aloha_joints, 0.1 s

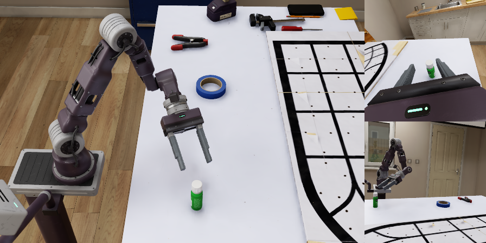R joints -27 29 12 135 -70 71 -16, 466 -32 146, 34 -81 -48, -92 -39 0, 66. Camera 471 -811 1073, -4 71 -70, 100 4 -1
[-0.463, 0.500, 0.205, 2.357, -1.227, 1.246, -0.280, 0.60]

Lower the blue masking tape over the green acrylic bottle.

[-0.560, 0.489, 0.270, 2.351, -1.230, 1.269, -0.309, 0.60]
